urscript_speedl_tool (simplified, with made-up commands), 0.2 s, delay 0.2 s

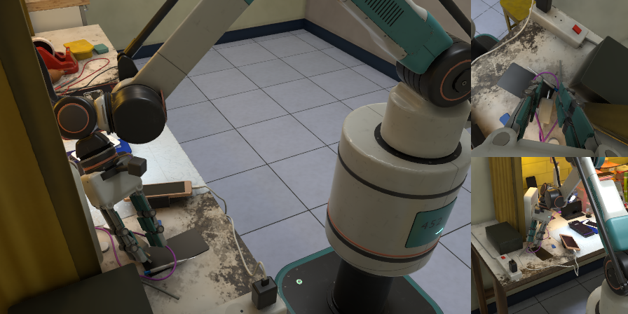R -166 573 507, 40 85 -35, -65 -1 -76, 34. Camera 629, 0 60 80, 100 0 0

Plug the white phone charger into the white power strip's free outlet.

speedl(in_tool([-0.013, 0.001, 0.000, 0.00, 0.00, 0.00]), a=5)
rq_move(183)
